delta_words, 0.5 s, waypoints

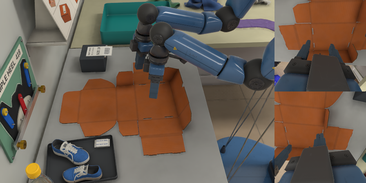R -16 711 983, -17 99 -2, -34 -3 94, 0. L 39 710 839, -10 100 -1, 13 3 99, 66. Base. Camera 826, -2 65 76, 100 3 0

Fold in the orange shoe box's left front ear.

R right 27 down 6 near 25 tipaway 3 ccw 16 tipleft 1 open 42 L right 58 near 19 tipnear 3 cw 21 tipleft 2 B500500500
